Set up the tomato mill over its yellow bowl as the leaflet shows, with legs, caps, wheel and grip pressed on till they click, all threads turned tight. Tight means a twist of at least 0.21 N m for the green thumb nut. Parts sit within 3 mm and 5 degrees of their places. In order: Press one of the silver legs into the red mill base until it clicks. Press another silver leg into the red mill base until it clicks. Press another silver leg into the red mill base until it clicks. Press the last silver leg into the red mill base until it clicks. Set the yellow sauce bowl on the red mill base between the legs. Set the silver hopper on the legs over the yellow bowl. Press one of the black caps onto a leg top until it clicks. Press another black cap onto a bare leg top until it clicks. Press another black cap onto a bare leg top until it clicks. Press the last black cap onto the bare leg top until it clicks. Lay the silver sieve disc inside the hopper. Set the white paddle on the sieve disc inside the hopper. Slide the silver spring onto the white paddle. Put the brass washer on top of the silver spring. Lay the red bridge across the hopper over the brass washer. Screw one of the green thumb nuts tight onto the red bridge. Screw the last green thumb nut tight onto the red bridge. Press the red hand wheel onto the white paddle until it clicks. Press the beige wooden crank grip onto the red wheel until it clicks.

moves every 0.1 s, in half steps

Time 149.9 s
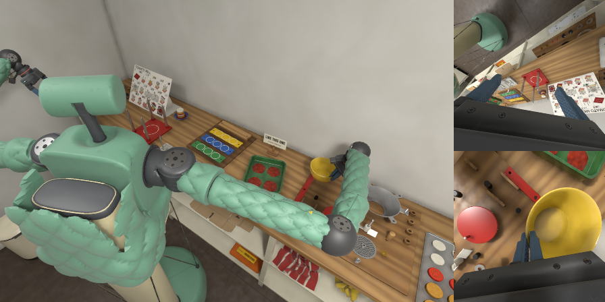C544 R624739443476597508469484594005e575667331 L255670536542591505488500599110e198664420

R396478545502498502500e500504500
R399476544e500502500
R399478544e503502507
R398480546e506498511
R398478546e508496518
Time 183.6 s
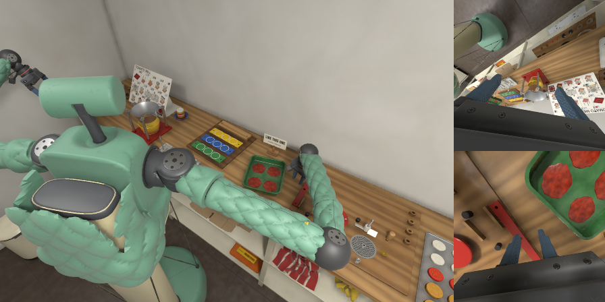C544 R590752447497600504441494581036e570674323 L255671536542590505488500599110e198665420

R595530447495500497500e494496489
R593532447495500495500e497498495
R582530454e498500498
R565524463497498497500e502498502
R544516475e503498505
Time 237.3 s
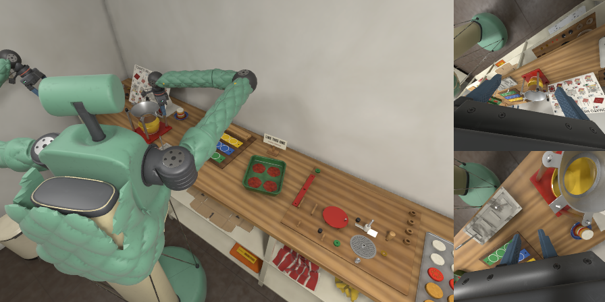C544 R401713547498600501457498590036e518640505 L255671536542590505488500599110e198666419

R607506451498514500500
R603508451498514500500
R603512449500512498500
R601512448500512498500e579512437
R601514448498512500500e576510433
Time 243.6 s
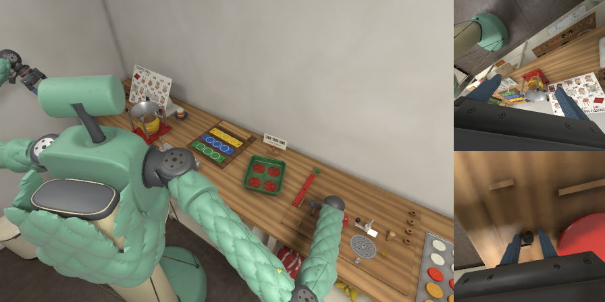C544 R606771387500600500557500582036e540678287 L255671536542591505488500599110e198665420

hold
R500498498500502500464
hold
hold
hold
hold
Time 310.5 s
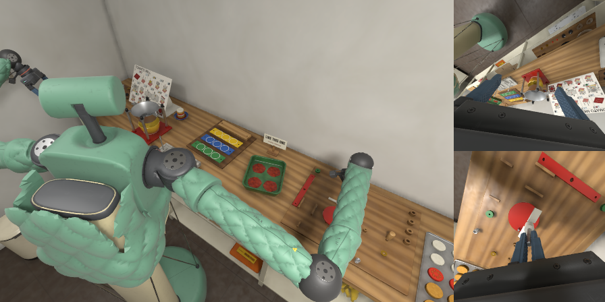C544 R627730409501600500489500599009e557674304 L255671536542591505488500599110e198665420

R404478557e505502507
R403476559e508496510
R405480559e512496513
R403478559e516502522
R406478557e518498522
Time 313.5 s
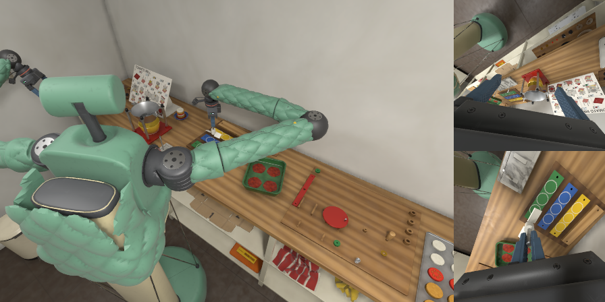C544 R476702504500600500489500599009e580648433 L254671536542590505488500599110e198666419

R406480555e442470629
R408482556e437470621
R408482556e432474616
R406482557e426478613
R408480558
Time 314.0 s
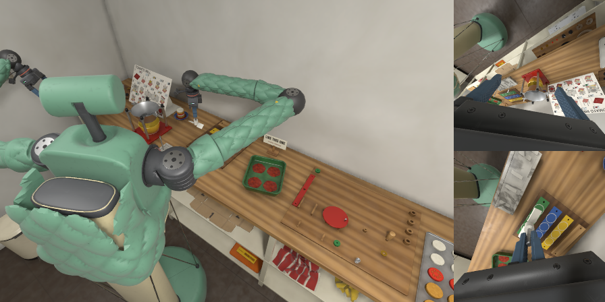C544 R448697522500600500489500599009e563640463 L254671536542590505488500599110e198666419

R408480558
R408484556
R406486555e413488592
R406488555e408486586
R408490556e407490580
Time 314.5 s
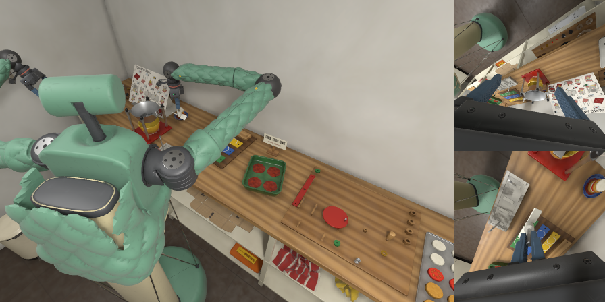C544 R425694536500600500489500599009e542636487 L254671536542590505488500599110e198666419

R408492556e406498576
R406492557e400498573
R408494556e400500566
R408492558e394498563
R410492556502502500500
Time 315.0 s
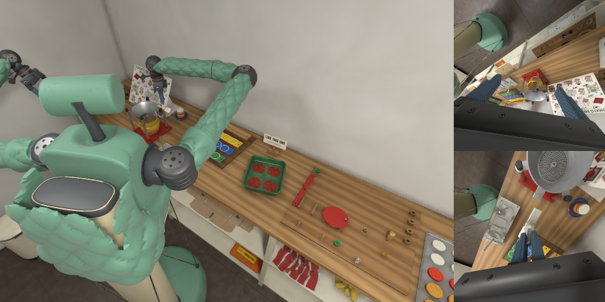C544 R400693552500600500489500599009e517634504 L254671536542590505488500599110e198666419

R410492556
R411492554
R408490556
R408490558
R408494558
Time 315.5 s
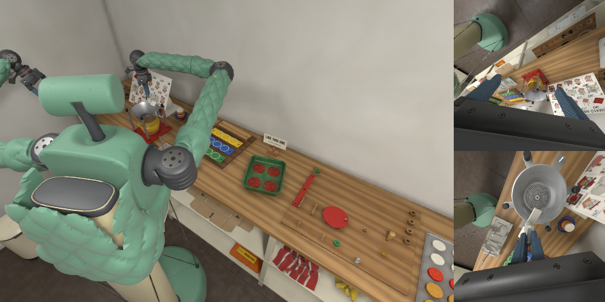C544 R374691568500600500490500599009e490634516 L254671536542591505488500599110e198666419

R415514553
R427540546
R455572529e430546520
R485592511e462554514
R502592500e477554511
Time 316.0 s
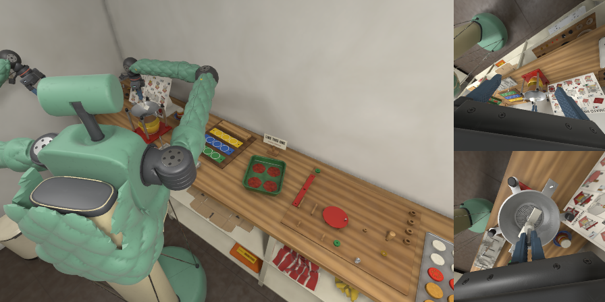C544 R358709578500600500490500599009e472642521 L254671536542590505488500599110e198666419

R507574497
R505550497
R501532496
R500510498
hold
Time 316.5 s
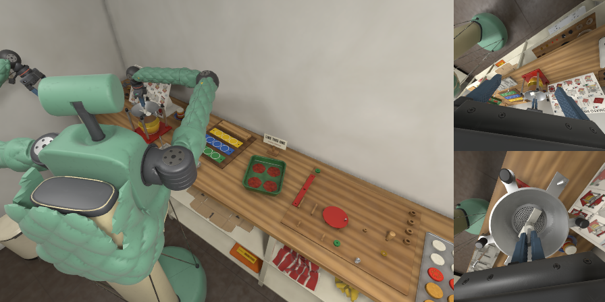C544 R358719578500600500490500599009e472648522 L254671536542590505488500599110e198666419

hold
hold
R503496497
hold
R503496497
R505496495
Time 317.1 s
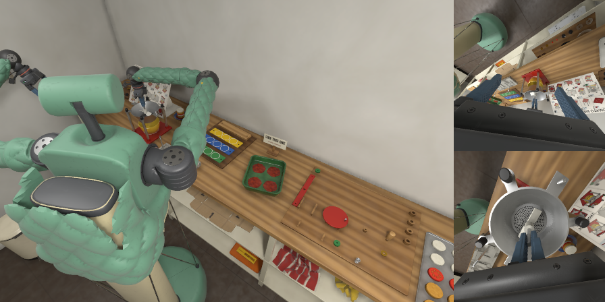C544 R359719578500600500490500599009e472648522 L254671536542590505488500599110e198666419

hold
hold
hold
R502506498
R502516498
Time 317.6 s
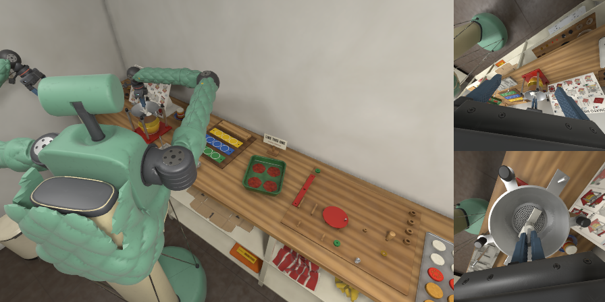C544 R359720578500600500490500599009e473649522 L254671536542590505488500599110e198666419

R503522497
R501520496
R501516496
R501512496
R503506497
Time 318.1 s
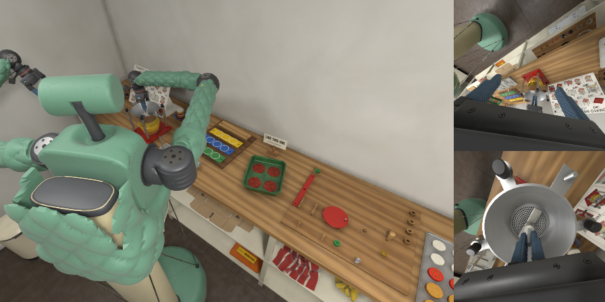C544 R359725578500600500490500599009e473652522 L254671536542590505488500599110e198666419

hold
hold
R502500498500500500523
hold
hold
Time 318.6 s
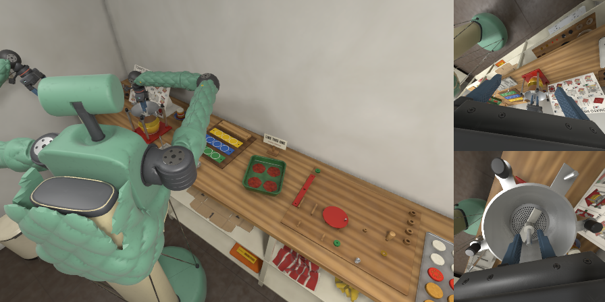C544 R359726578500600500490500599032e473652522 L254671536542590505488500599110e198666419

hold
hold
hold
R503480497
R503462497
R505438497
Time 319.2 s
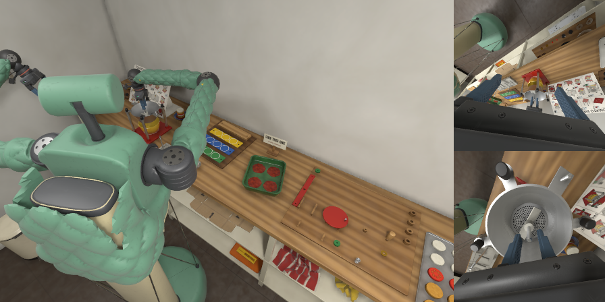C544 R359722578500600500490500599032e473650522 L254671536542590505488500599110e198666419

R514424491
R547442473
R582472454500500500510
R604492447
R608500446
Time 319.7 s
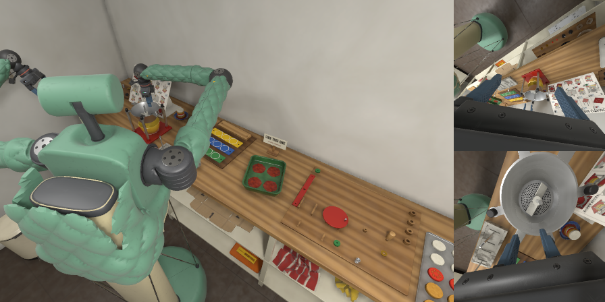C544 R376711569500600501490499599042e490644518 L255671536542590505488500599110e198666419

R606502445
R604502445e592500465
R602504444e588500462
R602502444e587502457
R604502443e586504453
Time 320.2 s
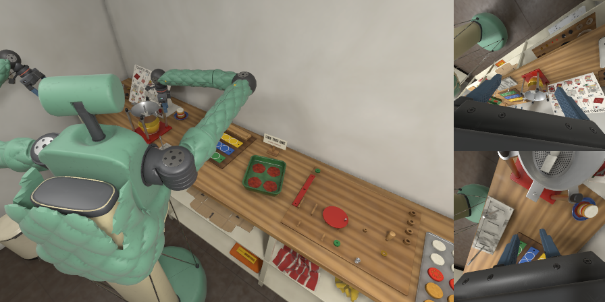C544 R403713555500600501490499599042e517643506 L254671536542590505488500599110e198666419

R602502442
R602504442
R605504441
R601502440
R599502440498498500500e578504431
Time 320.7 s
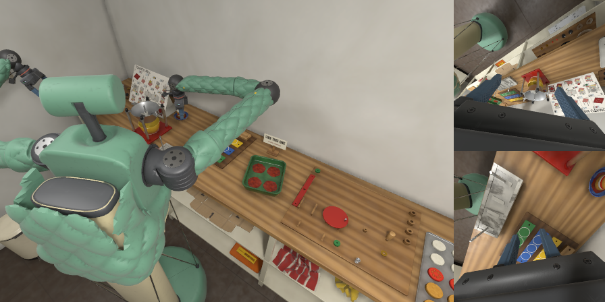C544 R430714540500600501490499599042e542645489 L255671536542590505488500599110e198666419

R599506438
R597508437
R597510437
R597512437e568512412
R596514435e565512408
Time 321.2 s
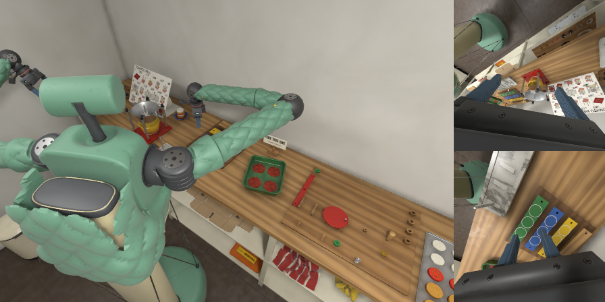C544 R456717524500600500489500599042e564647464 L255671536542590505488500599110e198666419

R594512434e562516403
R594514432e559520396
R592514432e554520393
R592512432e549520388
R593514430e541520384
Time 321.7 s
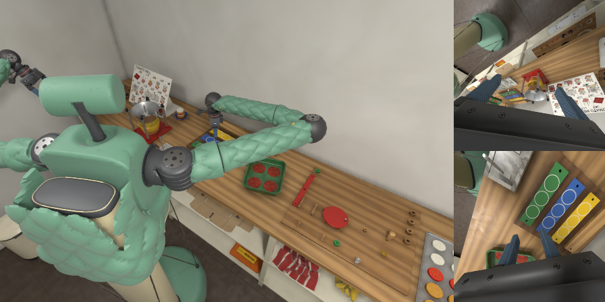C544 R481721506500600500489500599042e580652433 L254671536542590505488500599110e198666419

R593516430e536522379
R592512432
R593512430
R593516428
R591514428
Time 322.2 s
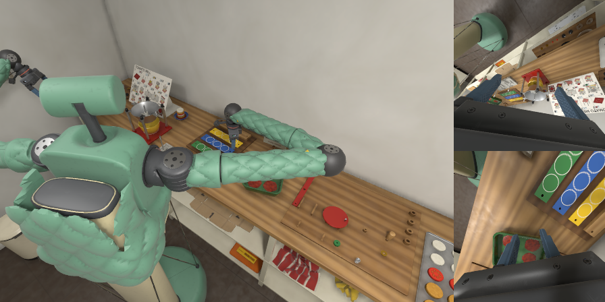C544 R505725488500600500489500599042e588659397 L254671536542590505488500599110e198666419

R589514427
R587514427
R589514427
R590514425
R588514423e471522371
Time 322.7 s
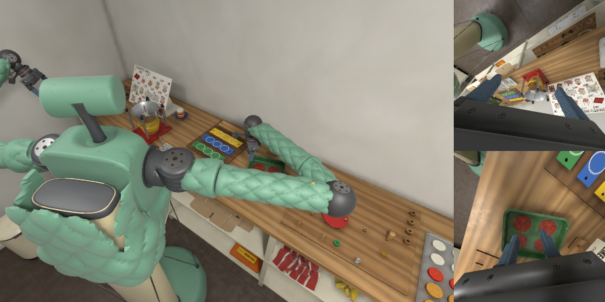C544 R526729471500600500489500599042e585664359 L254671536542590505488500599110e198666420

R587514421e463526375
R587514421e459522379
R586514424e456516390
R584516424
R582514424
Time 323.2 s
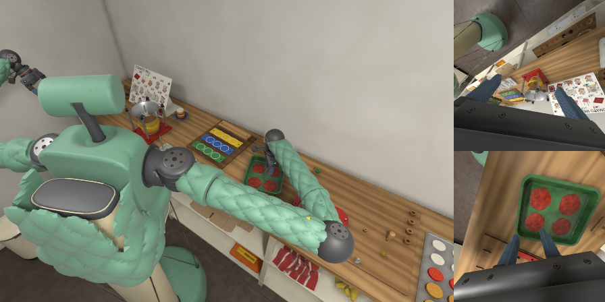C544 R550734448499600500489500599042e573670327 L255671535542590505488500599110e198665420

R584514422e451506416
R585514420e448506417
R583514420e447508421
R581512419e449504432
R583516418e450504436
